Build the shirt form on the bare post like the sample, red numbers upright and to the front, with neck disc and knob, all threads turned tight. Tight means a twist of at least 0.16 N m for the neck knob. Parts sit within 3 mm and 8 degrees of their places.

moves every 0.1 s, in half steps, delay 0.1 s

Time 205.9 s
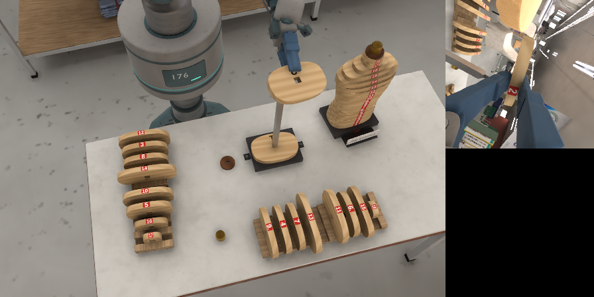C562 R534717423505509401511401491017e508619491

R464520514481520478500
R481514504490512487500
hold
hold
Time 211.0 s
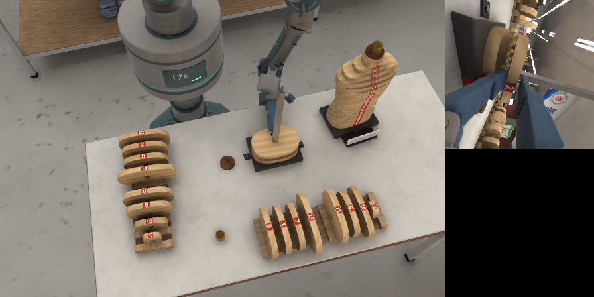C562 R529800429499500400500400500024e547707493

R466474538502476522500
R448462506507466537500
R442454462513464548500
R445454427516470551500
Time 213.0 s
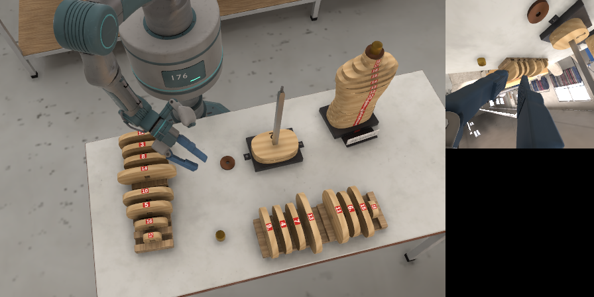C562 R467784392578551463561454565023e416657413

R408506537481440544500
R410506538482440547500
R406506536482442551500
R403506539486442552500
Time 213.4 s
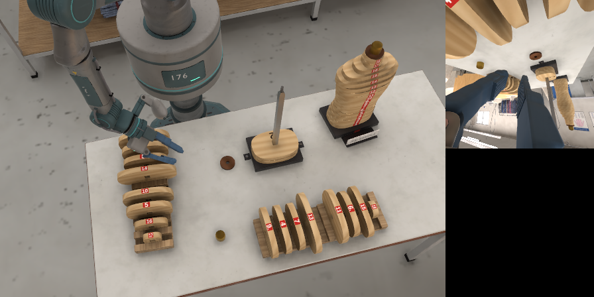C562 R448785400569571486538481591023e409645422

R402506543488442553500
R397504544489444551500
R396504545489446551500
R402502543491452546500
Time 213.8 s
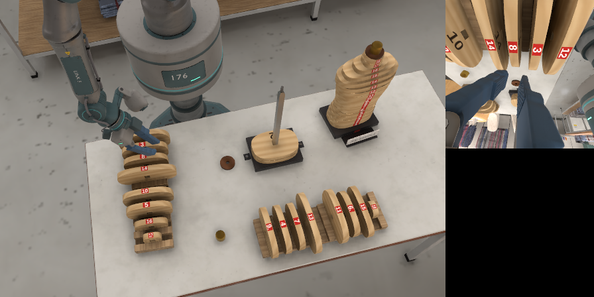C562 R427786410543590501503498600023e410636430

R426500529493464536500
R453500516495478524500
R480500507
hold
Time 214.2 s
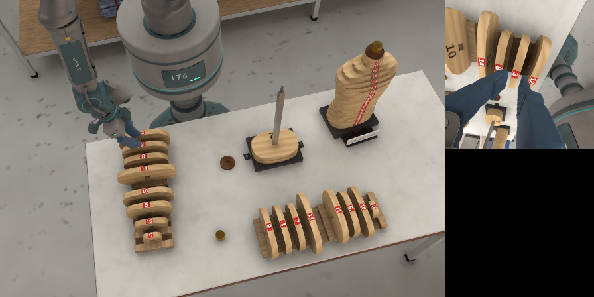C562 R416786415527596504485500599023e410632433

hold
hold
R500498500499500502500
hold
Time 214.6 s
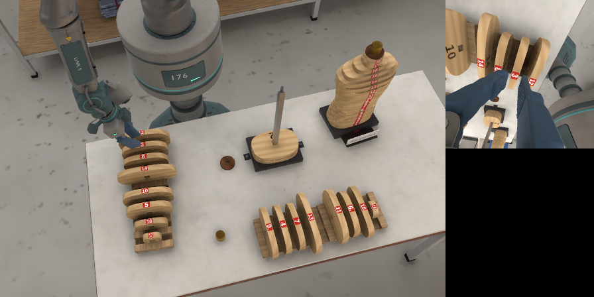C562 R416786414526596504485500599023e410632433

R502500501
R503504503
R503508503
R503514503
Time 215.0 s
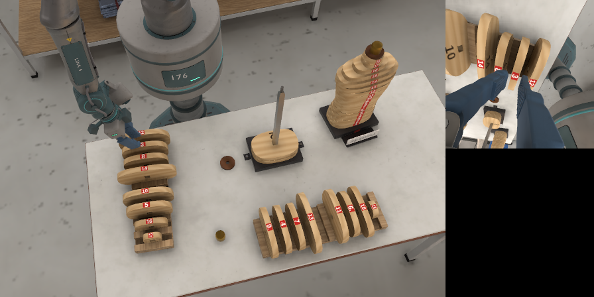C562 R416787415526597504485500599023e410633432

R503520503
R505526504
R506530502
R506532502
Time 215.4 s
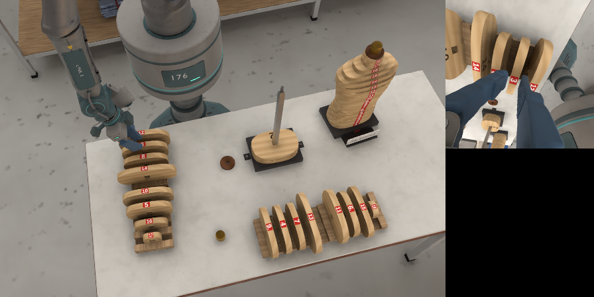C562 R417793415526597504485500599023e409637429

R506532502
R505528504
R505520504
R503512503
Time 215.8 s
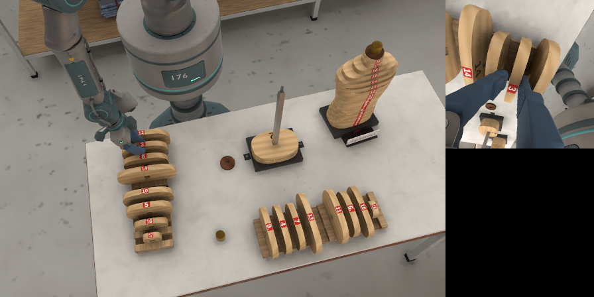C562 R417799415526597504485500599023e407643425

hold
R502500501
hold
hold
hold
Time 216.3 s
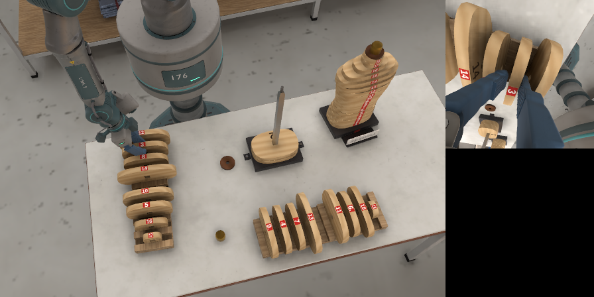C562 R418800415526597504485500599023e407644424

hold
R503498503
R505498504
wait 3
R501498503500500500477
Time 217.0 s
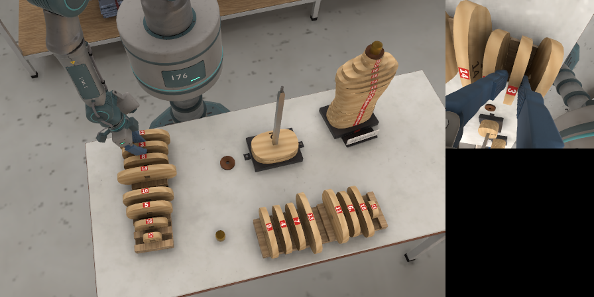C562 R418800415526597504485500599023e408644424

hold
R502498501
hold
hold
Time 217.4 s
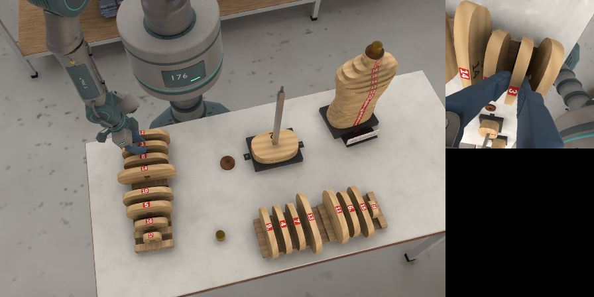C562 R418800415526597504485500599017e408644424

hold
R502498501
hold
hold
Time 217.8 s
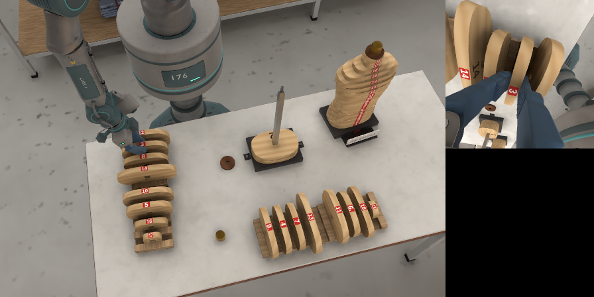C562 R418800415526597504485500599017e408644424

hold
R502494501
R502480501
R501458503
R501428503
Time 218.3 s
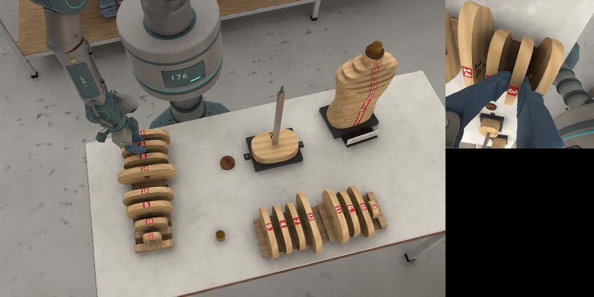C562 R418796414526597504485500599017e409640426

R500404504
R501390503
R506388500501502498500
R518396492499508497500
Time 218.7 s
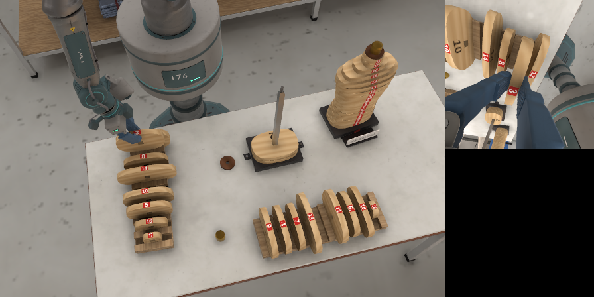C562 R418775414526597503486501599017e416623440

R539412483498516495500
R570432469495528490500
R597446456493538484500
R617458449493548480500
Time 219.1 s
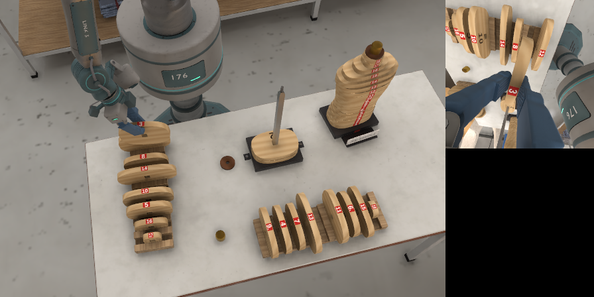C562 R431761408531595495505504600017e426614449

R626464446492552477500
R631466446492552476500
R634464449493552474500
R634462454496552473500
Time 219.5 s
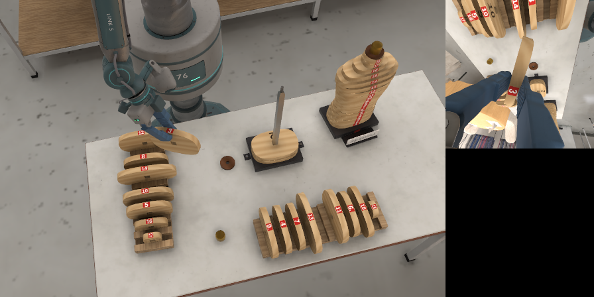C562 R458754397540589478541504591017e438611451

R633460457496550471500
R634458460497550469500
R633456466499550465500
R634452471501550464500
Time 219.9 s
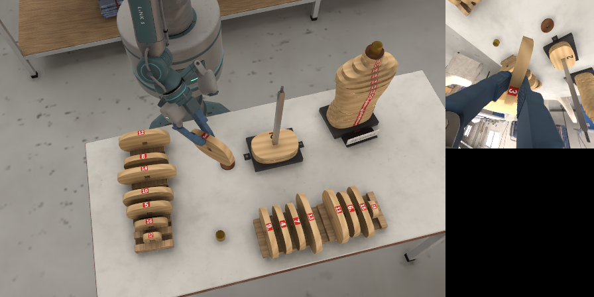C562 R486746388547579461571493570017e451609454

R634450477501550460500
R632446485501552458500
R631444495500552455500
R628440507502552451500
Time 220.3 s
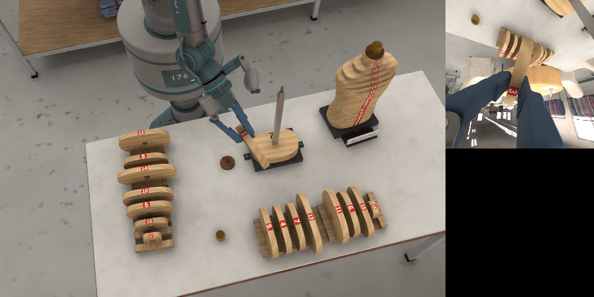C562 R513735384550566444586469540017e464608460

R621438519501552449500
R611434535499554448500
R596436550497554447500
R576440568495554447500
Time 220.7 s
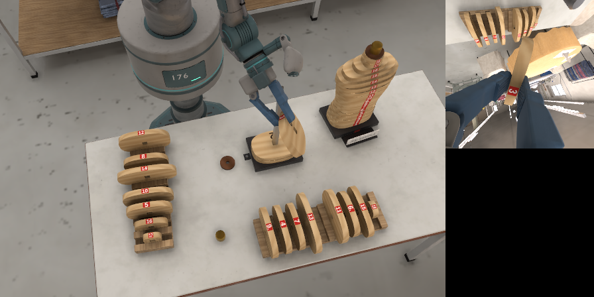C562 R537722391546548425578437508017e477607470

R552446581492554448500
R525456591491556447500
R498470594488556448500
R471490590484554449500
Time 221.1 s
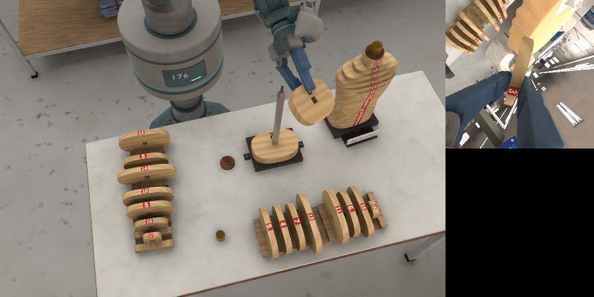C562 R545714409527529408547413487017e490609483

R451506582479550449500
R438520566472546450500
R436528548471538454500
R449528527476526467500
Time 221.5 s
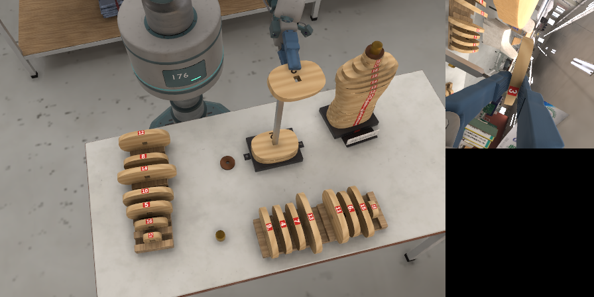C562 R534717424503507400510401494017e510621492

R463520511485516479500
R478510502
R489502500497502497500
hold
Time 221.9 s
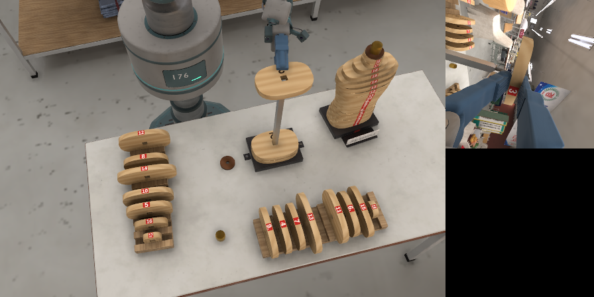C562 R529720425496500400500400500017e517627492

hold
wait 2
R496498500
R494498500
hold
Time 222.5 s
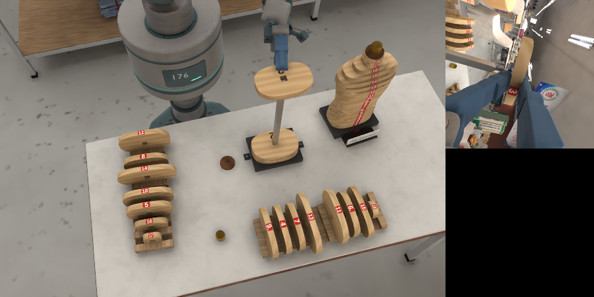C562 R529721425497500400500400500017e517627492

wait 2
R497498501
R497502501
R497506501
R499512502
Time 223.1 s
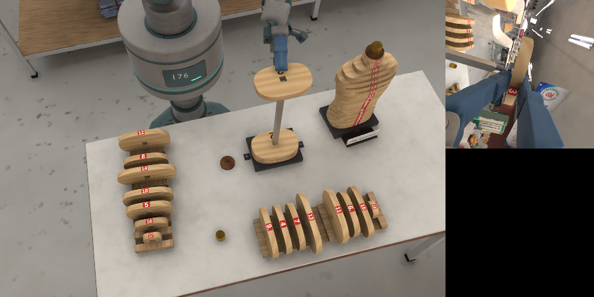C562 R529721425497500400500400500017e518628492

R499518502
R497526501
R497530501
R497534501
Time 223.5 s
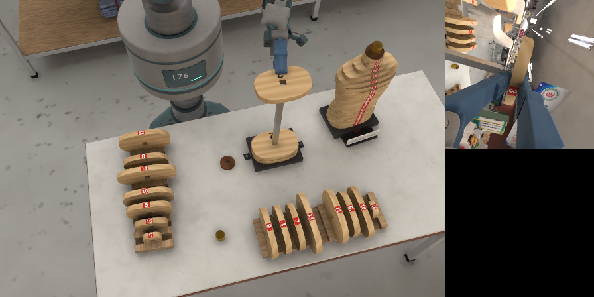C562 R529726425497500400500400500017e523633491

R497544501
R497556501
R497578501
R497596501
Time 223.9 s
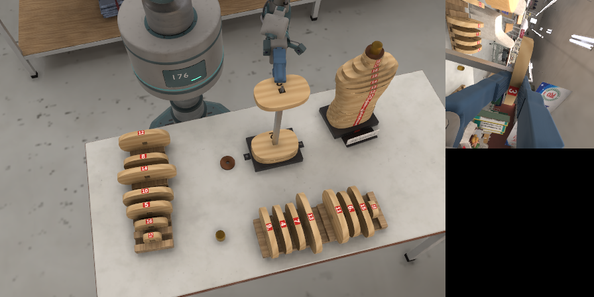C562 R529737425496499400500400501017e532645490

R497610501
R497612501
R498614499
R497614501
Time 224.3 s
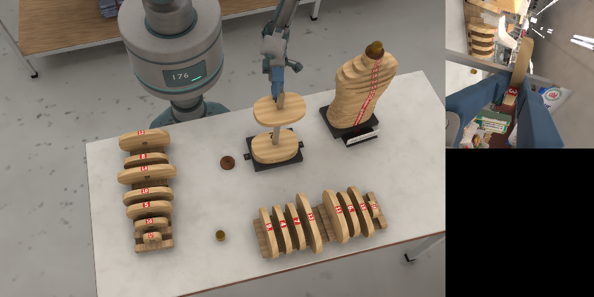C562 R529760425496499400500400501017e543670489

R497612501
R496610499
R496598500
R497580501
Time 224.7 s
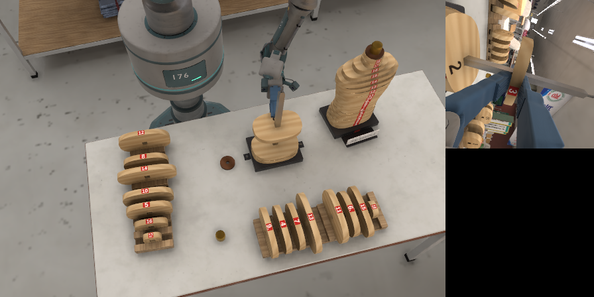C562 R529784425496499400500400501017e547694488

R496554499
R497532501
R497514501
hold
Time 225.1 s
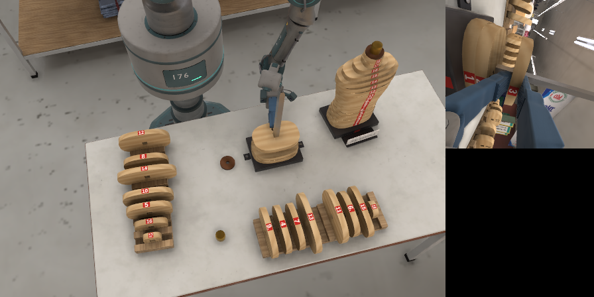C562 R529795425497500400500400500017e547702488

hold
hold
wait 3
R497494501
hold
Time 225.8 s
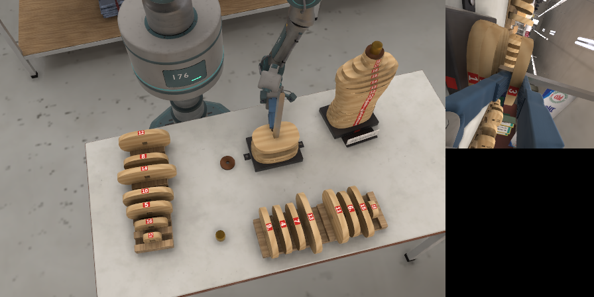C562 R529795425497500400500400500017e547702488

hold
hold
R497498501500500500510
R497498501500500500506
hold
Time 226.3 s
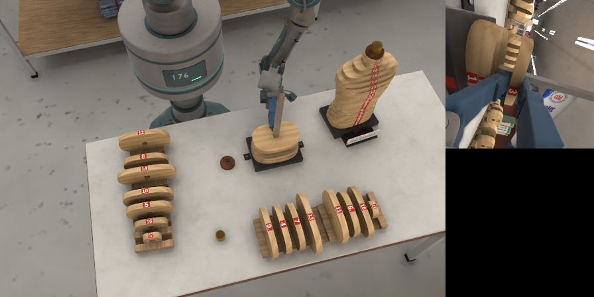C562 R529795425497500400500400500019e547702488

hold
R499494502
hold
hold
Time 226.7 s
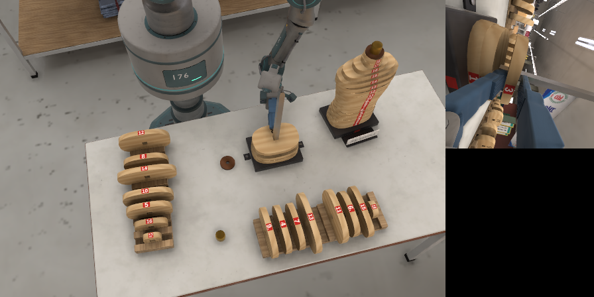C562 R529795425497500400500400500026e547702488

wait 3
R500494506
R500494517
R496494533
R490496548502498501500
R464500544515496506500
